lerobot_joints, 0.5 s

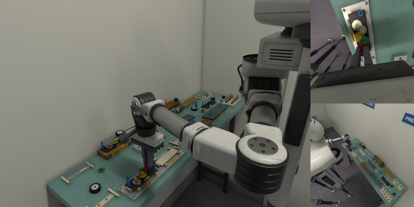R joints -110 85 89 126 94 94 74, 506 283 867, 0 0 -100, 100 0 0, 11. Torso joints 620. Base. Camera 85 733 1347, 59 -71 -39, -78 -62 -5
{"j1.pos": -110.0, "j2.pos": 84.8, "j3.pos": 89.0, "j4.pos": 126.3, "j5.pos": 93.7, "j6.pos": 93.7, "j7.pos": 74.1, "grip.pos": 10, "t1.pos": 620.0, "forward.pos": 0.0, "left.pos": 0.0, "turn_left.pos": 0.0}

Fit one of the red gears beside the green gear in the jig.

{"j1.pos": -110.1, "j2.pos": 84.4, "j3.pos": 89.8, "j4.pos": 126.3, "j5.pos": 94.5, "j6.pos": 93.2, "j7.pos": 74.1, "grip.pos": 0, "t1.pos": 620.0, "forward.pos": -0.1, "left.pos": -0.2, "turn_left.pos": 0.0}
